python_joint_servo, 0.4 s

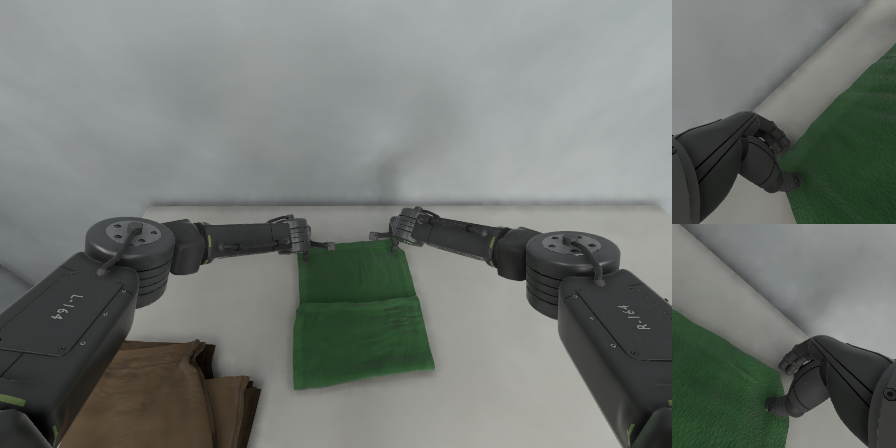R joints 66 22 -103 57 40 -40 73, 647 -158 814, 0 0 -100, 100 -9 0, 40, tips 12 13 105, 18 66 105, 3 66 106, -11 66 102, -24 68 92. L joints 69 15 -112 62 39 -44 84, 618 80 814, -2 0 -100, -100 -5 2, 37, tips 12 -14 105, 18 -64 105, 3 -64 106, -11 -64 102, -23 -66 92. Torso joints 811. Base. Head 0 49. Camera 133 -1 1479, 66 0 -75, 0 -100 0
right.servo_j([1.148, 0.382, -1.800, 0.990, 0.693, -0.690, 1.281])
right.gripper.move(0.040)
right.move_thumb(0.012, 0.013, 0.105)
right.move_index(0.018, 0.066, 0.105)
right.move_middle(0.003, 0.066, 0.106)
right.move_ring(-0.011, 0.066, 0.102)
right.move_little(-0.024, 0.068, 0.092)
left.servo_j([1.210, 0.265, -1.949, 1.079, 0.683, -0.763, 1.473])
left.gripper.move(0.037)
left.move_thumb(0.012, -0.014, 0.105)
left.move_index(0.018, -0.064, 0.105)
left.move_middle(0.003, -0.064, 0.106)
left.move_ring(-0.011, -0.064, 0.102)
left.move_little(-0.023, -0.066, 0.092)
torso.move(0.811)
base.move(0.000, 0.000, 0.000)
head.move(0.000, 0.850)

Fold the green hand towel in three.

right.servo_j([1.143, 0.377, -1.800, 0.981, 0.691, -0.685, 1.282])
right.gripper.move(0.037)
right.move_thumb(0.013, 0.015, 0.104)
right.move_index(0.018, 0.064, 0.105)
right.move_middle(0.003, 0.064, 0.106)
right.move_ring(-0.011, 0.064, 0.102)
right.move_little(-0.023, 0.066, 0.092)
left.servo_j([1.204, 0.262, -1.949, 1.069, 0.680, -0.758, 1.472])
left.gripper.move(0.033)
left.move_thumb(0.013, -0.018, 0.105)
left.move_index(0.018, -0.062, 0.105)
left.move_middle(0.003, -0.061, 0.106)
left.move_ring(-0.011, -0.062, 0.102)
left.move_little(-0.023, -0.064, 0.092)
